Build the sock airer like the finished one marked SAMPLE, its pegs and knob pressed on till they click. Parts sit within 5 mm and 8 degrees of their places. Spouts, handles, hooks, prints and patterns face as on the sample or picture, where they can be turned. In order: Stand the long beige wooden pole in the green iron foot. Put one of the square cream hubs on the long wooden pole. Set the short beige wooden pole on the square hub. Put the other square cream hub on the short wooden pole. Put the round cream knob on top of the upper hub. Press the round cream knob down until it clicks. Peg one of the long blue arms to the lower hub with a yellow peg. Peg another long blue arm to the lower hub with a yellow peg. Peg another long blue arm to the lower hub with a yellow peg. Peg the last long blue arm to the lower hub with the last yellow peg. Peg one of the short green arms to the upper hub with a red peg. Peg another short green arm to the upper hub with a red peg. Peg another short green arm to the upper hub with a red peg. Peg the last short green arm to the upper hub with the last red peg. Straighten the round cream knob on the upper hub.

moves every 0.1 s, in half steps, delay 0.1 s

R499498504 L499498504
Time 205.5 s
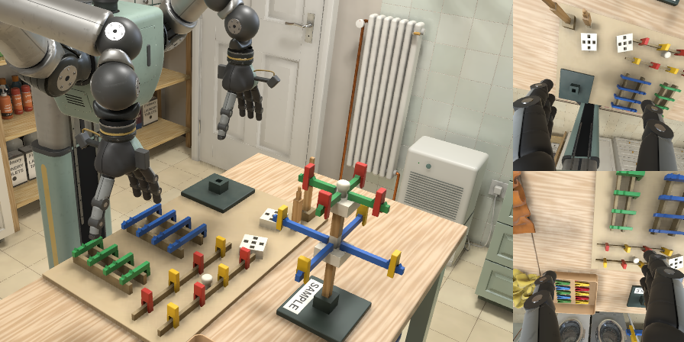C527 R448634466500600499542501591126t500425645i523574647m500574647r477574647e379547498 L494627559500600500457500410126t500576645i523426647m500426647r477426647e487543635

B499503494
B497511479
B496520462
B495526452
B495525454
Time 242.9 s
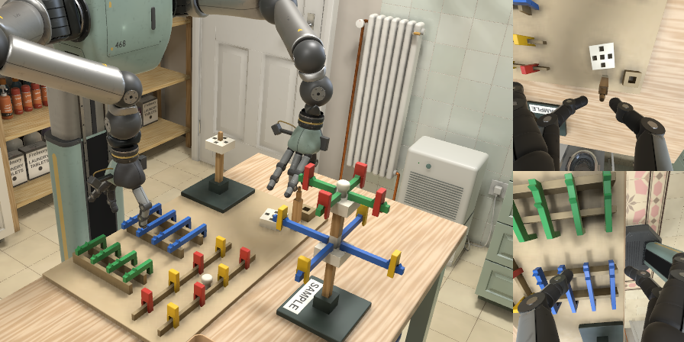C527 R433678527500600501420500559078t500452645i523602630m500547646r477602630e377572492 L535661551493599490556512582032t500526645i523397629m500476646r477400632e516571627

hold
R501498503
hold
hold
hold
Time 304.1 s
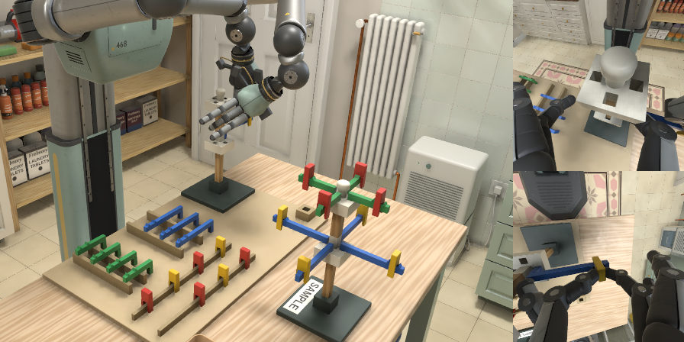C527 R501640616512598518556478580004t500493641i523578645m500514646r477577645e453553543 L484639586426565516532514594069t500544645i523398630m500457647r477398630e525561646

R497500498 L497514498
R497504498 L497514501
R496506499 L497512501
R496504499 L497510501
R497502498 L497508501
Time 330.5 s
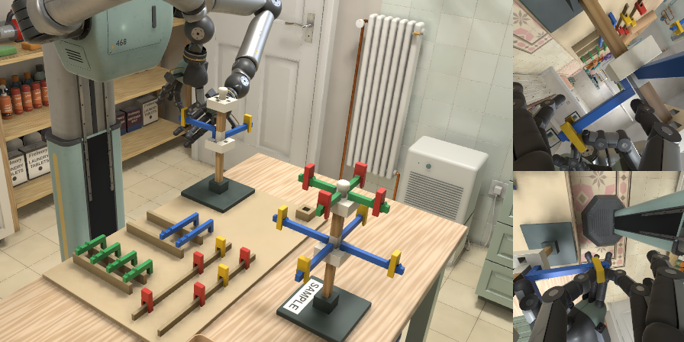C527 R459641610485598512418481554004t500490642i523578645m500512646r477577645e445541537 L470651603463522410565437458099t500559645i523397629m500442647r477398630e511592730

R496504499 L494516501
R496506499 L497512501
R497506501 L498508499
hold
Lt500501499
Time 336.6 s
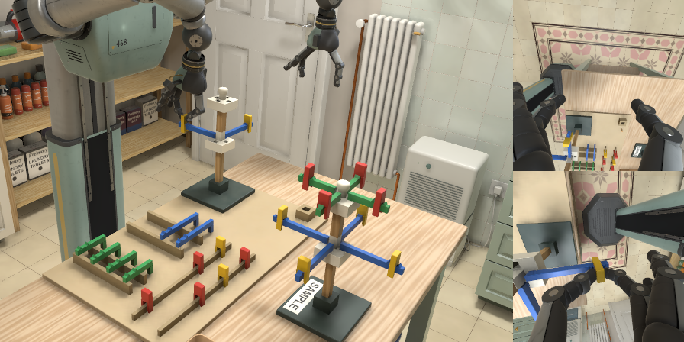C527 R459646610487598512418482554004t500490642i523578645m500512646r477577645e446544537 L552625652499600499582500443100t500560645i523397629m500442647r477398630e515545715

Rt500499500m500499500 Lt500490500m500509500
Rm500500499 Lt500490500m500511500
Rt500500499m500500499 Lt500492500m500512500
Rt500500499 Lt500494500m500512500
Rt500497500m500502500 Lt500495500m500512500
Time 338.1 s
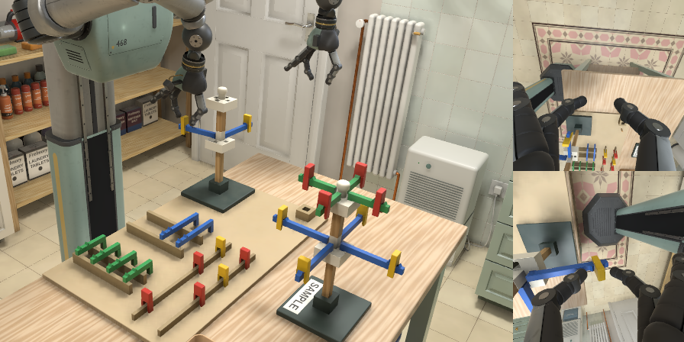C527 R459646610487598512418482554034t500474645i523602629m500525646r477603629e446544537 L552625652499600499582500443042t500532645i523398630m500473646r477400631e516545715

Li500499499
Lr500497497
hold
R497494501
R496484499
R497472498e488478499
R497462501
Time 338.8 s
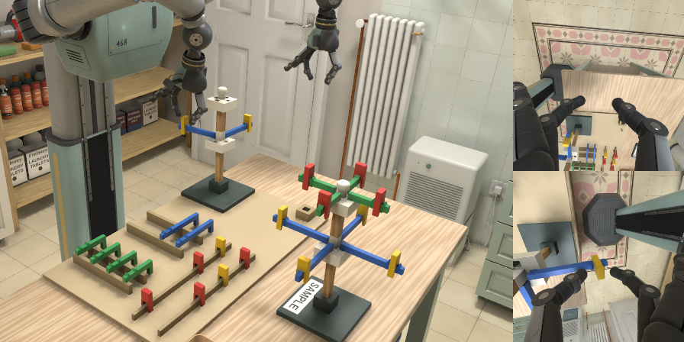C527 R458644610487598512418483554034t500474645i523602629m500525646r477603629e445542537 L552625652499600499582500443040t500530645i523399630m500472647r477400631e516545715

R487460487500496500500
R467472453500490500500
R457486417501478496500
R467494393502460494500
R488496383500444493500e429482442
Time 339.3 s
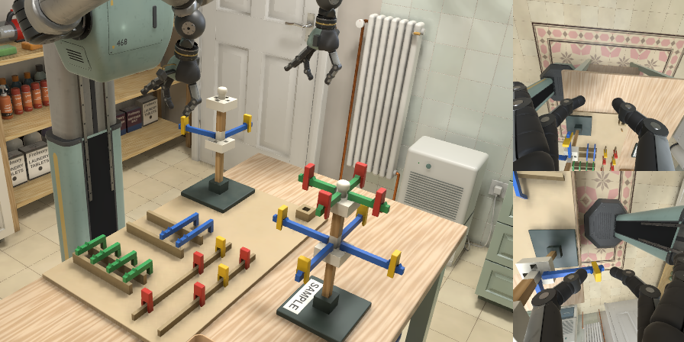C527 R453637598488599510411484543034t500474645i523602629m500525646r477603629e432537524 L552625652499600499582500443040t500530645i523399630m500472647r477400631e516545715

R515498382497434493500e441480462
R537502392496432495500e461488479
R550510394498434496500e475500483
R553522398498444496500e486506485
R550536394498452496500e495514487
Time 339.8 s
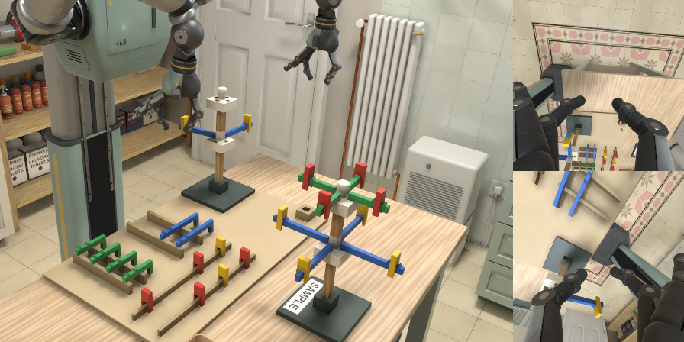C527 R459638570489599503401489491034t500474645i523602629m500525646r477603629e421535517 L552625652499600499582500443040t500530645i523399630m500472647r477400631e516545715

R545546395498460496500e502520489
R541552397497466498500e508528488
R542554400497468498500e514532490
R543554401497468498500e516548484 L497498501
R544554400497468498500e515562479
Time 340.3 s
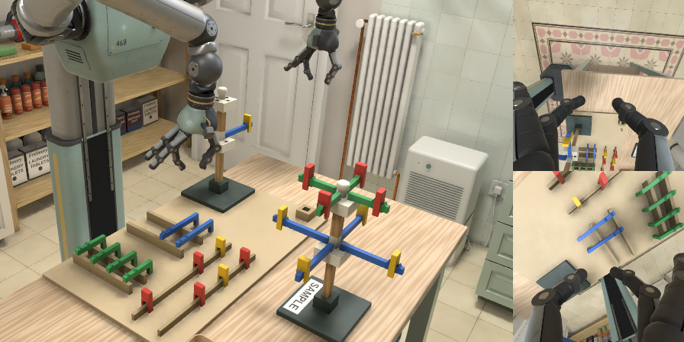C527 R473652539491600498412491453034t500474645i523602629m500525646r477603629e422543512 L552625652499600499582500443040t500530645i523399630m500472647r477400631e516545715

R540554402497470498500e515566481
R542556400497468498500e520562489
R542556400497468498500e524558497
R542552403497470498500e526562501
R540550409497470501500e532564507
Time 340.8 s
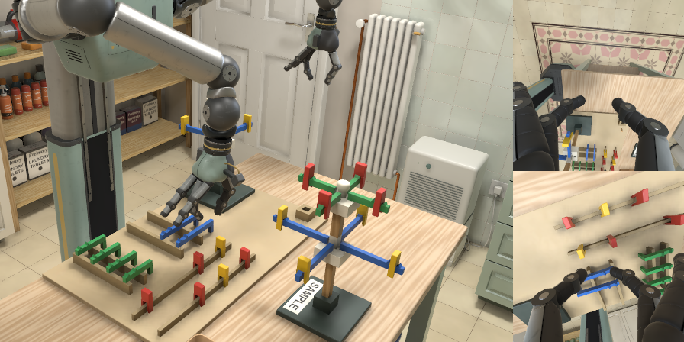C527 R485667511493600493430490429034t500474645i523602629m500525646r477603629e426560509 L552625652499600499582500443040t500530645i523399630m500472647r477400631e515545715

R534544422497474501500e533558513
R527532443497482498500e527544514
R516520465497488498500e519532511
R507506486
hold
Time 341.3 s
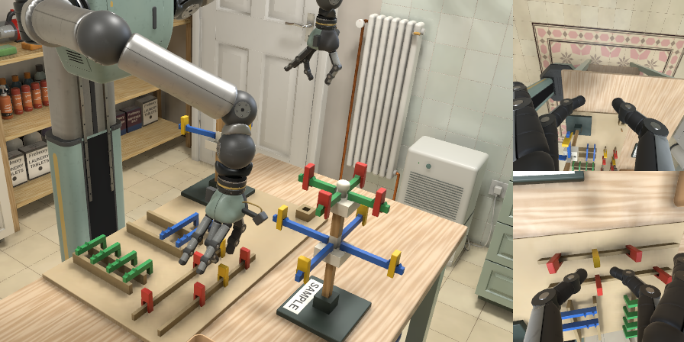C527 R492676494493599490444488418034t500474645i523602629m500525646r477603629e431569511 L552625652499600499582500443040t500530645i523399630m500472647r477400631e515545715

hold
hold
R497512501t500503500m500498500
R497522501t500505500m500495500
R497526501
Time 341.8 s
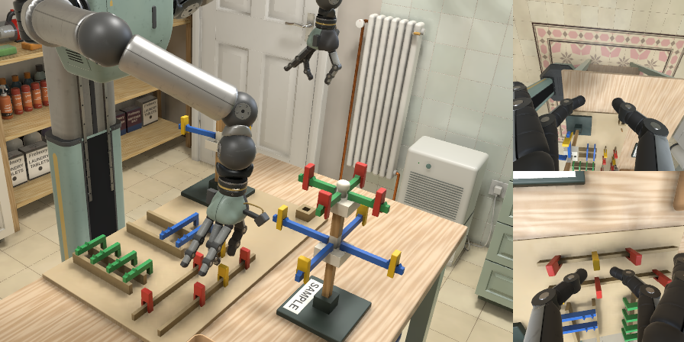C527 R492677494494599490444488418033t500474645i523602629m500525646r477603629e432570511 L552625652499600499582500443040t500530645i523399630m500472647r477400631e515545715

R499524502t500504499i500500501m500494499e508528503
R496524502t500518493i500498502m500475489r500498502e506530502
R497518501t500502499i500500501m500497499r500500499e506526502
R497510501t500498501m500505502
Rt500493503m500511505
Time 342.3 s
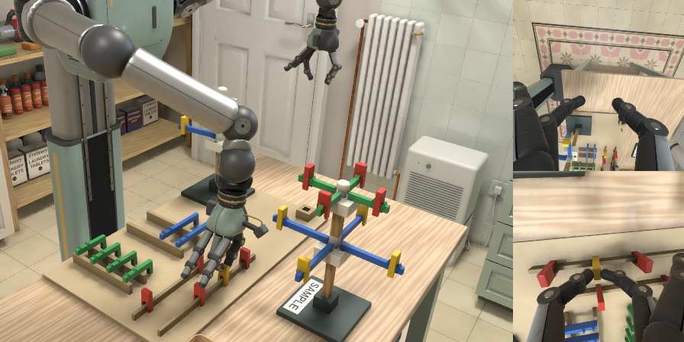C527 R493684494494599490444488418008t500484642i523602630m500510642r477602630e432576511 L552625652499600499582500443040t500530645i523399630m500472647r477400631e515545715

Rt500496502m500507503r500504496
Rm500502501r500504496
Rt500501500m500498500r500504497
Rt500505500m500494499
hold
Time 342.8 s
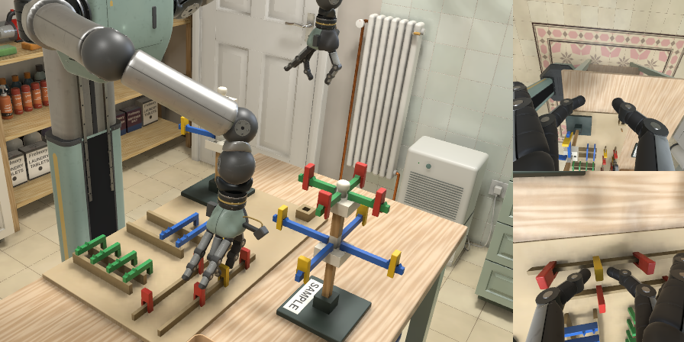C527 R493684494494599490444488418023t500479645i523602629m500520647r477600632e432576511 L552625652499600499582500443040t500530645i523399630m500472647r477400631e515545715

Rt500505500m500494500
Rt500505500m500495500
Rt500505500m500495500
Rt500505500m500495500
Rt500508497i500499501m500487495r500499501
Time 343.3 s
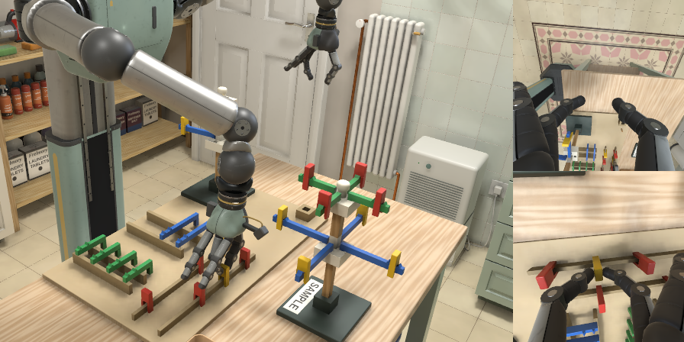C527 R493684494494599490444488418010t500486645i523602629m500513647r477603629e432576511 L552625652499600499582500443040t500530645i523399630m500472647r477400631e515545715

Rt500524486i500496504m500463476r500496503
Rt500537473i500494505m500449452r500494505
R496496499t500540468i500494505m500447445r500494505
R496480499t500539469i500492506m500446445r500494505
R493460503t500538471i500495504r500494505
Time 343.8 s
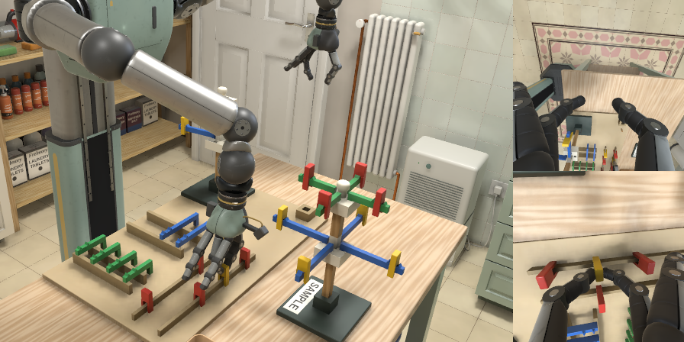C527 R492684494494599490444488418004t500489643i523596635m500511646r477598633e432576511 L552625652499600499582500443040t500530645i523399630m500472647r477400631e515545715

R475442522i500497502r500493505
R451430544502502501500i500499501r500494504
R431430562
R419444573t500537472i500498501r500496502
R411466580i500499501r500496502e440466474
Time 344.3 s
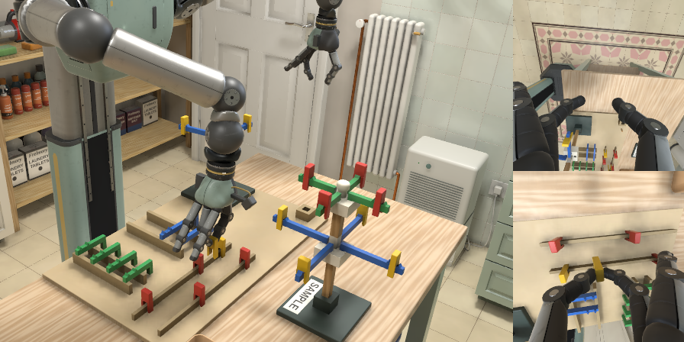C527 R482668505494599490443489419004t500490643i523589640m500511646r477588640e418564503 L552625652499600499582500443040t500530645i523399630m500472647r477400631e515545715

R409492583502502501500i500499501r500496502e455468484
R411514580i500498501r500495503e469488489
R420526574i500499500r500495502
R441534554
R465534530
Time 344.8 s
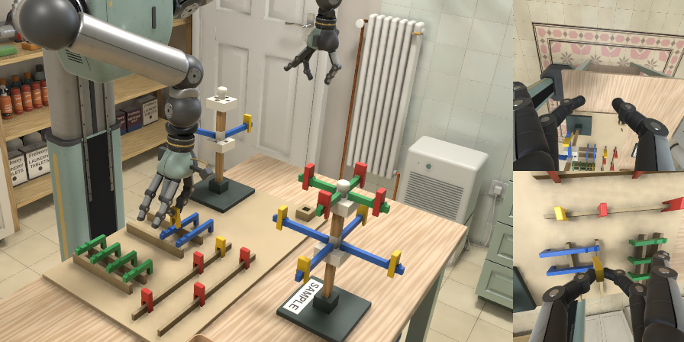C527 R460669526494599491443489419004t500490643i523584643m500511646r477581644e410562500 L552625652499600499582500443040t500530645i523399630m500472647r477400631e515545715

R484522513i500505497m500446444r500497501
hold
hold
hold
R499502502496502502500
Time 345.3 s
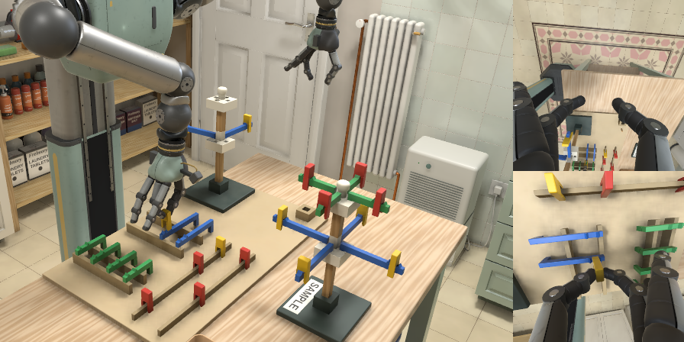C527 R457673528493599491442489419004t500490643i523587641m500511646r477578645e410564499 L552625652499600499582500443040t500530645i523399630m500472647r477400631e515545715

R502508504491502503500
R501512503492500504500
R499512502
R497516501
R496520499
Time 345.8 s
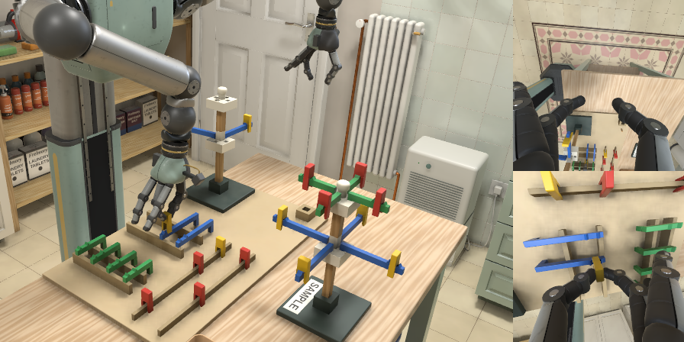C527 R457675529490599486442483420004t500490643i523587641m500511646r477578645e415565501 L552625652499600499582500443040t500530645i523399630m500472647r477400631e515545715

R497522498
R497524498
R497524498
R496524499
R497526498t500536474m500445445
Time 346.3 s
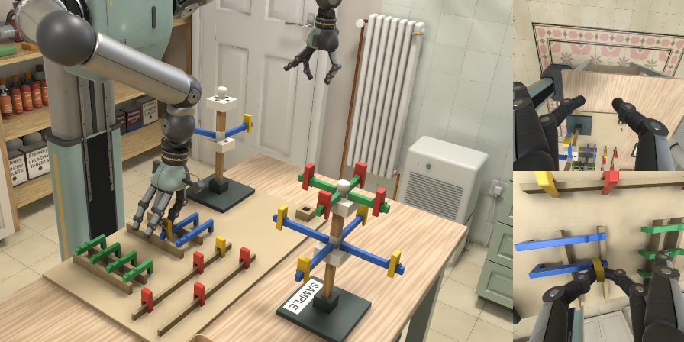C527 R457680529491599486442483420004t500490643i523587641m500512646r477578645e416569502 L552625652499600499582500443040t500530645i523399630m500472647r477400631e516545715

R497522498
Rt500536473m500445447
R495520497
hold
hold
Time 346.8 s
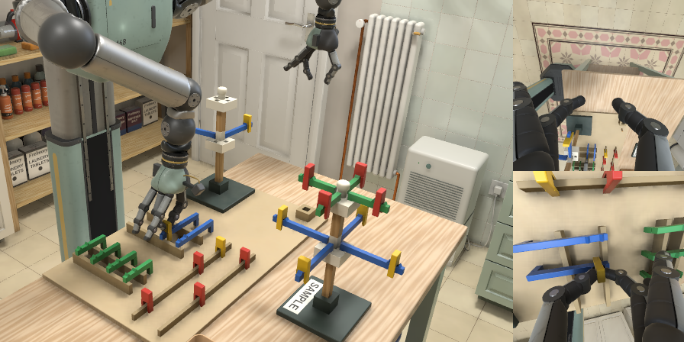C527 R457681529491599486442483420004t500491642i523587641m500513645r477578645e417569502 L552625653499600499582500443040t500530645i523399630m500472647r477400631e516545715

R495504497
R493488495
R495466497
R501442503501498498500
R523438516501482498500e511458512
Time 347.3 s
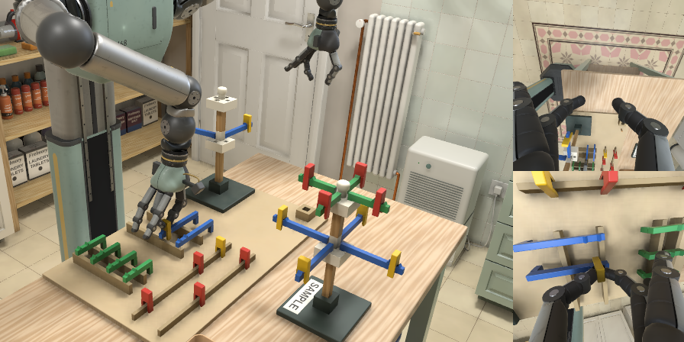C527 R457678528490599486442483420004t500491642i523587641m500513646r477578645e415567501 L553626652499600499582500443040t500530645i523399630m500472647r477400631e516545715

R550444527503464499500e534456525
R573442535503452499500e545460533
R587434540503444499500e549462538
R588430541503440499500e549454545
R584430540503440499500e544450549
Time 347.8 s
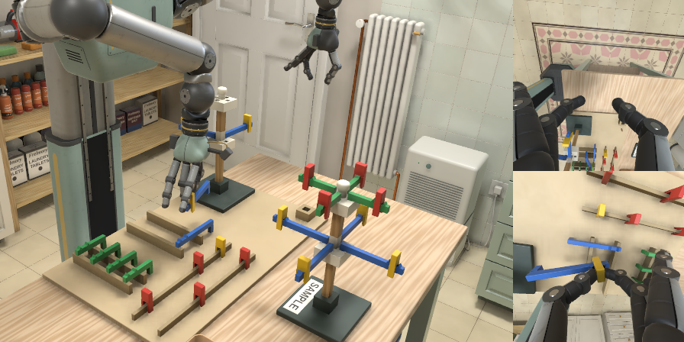C527 R473661536496599486473486405004t500491642i523587641m500513646r477578645e423556508 L552625652499600499582500443040t500530645i523399630m500472647r477400631e515545715

R586428541501440498500e545436562
R587428543499438497500e541438567
R584432547498438496500e538452565
R578438556497436498500
R565448576496432499500
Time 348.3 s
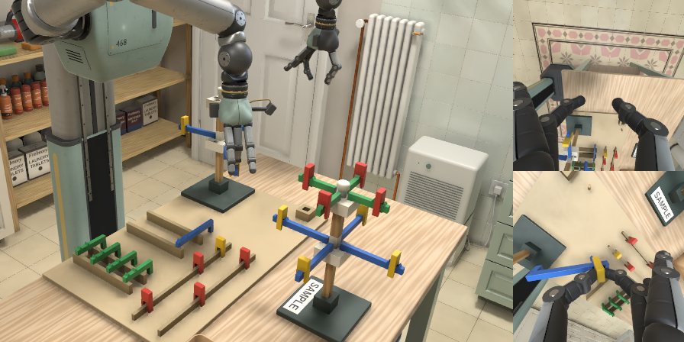C527 R497643548506599486530485406004t500491642i523587641m500513646r477578645e434540524 L552625652499600499582500443040t500530645i523399630m500472647r477400631e515545715

R543464593494434498500
R524480599494440498500
R506498591494450498500
R498510567497466498500
R497518537498482499500
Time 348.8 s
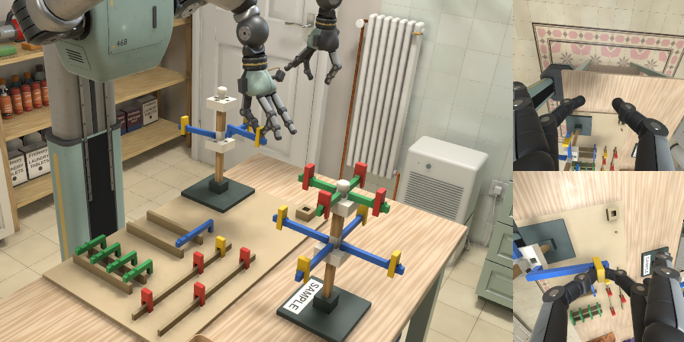C527 R509635574515598487578480441004t500491642i523587641m500512646r477578645e444534543 L552625652499600499582500443040t500530645i523399630m500472647r477400631e515545715

R498514513
hold
R496498499501500498500
hold
hold
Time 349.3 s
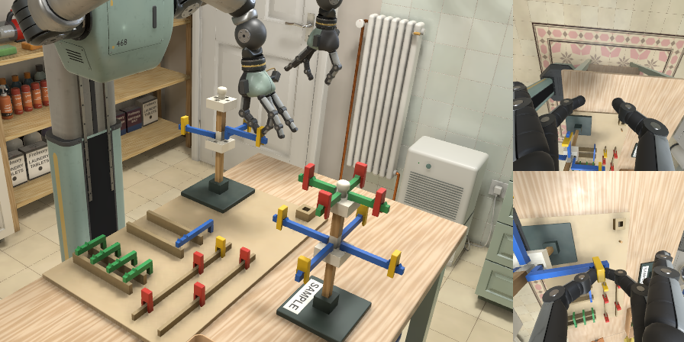C527 R509637577516598487581479445004t500491642i523587641m500513646r477578645e445535544 L552625652499600499582500443040t500530645i523399630m500472647r477400631e516545715

R498498499500500500500
hold
hold
R494502498499500502500
R494504498497500501500
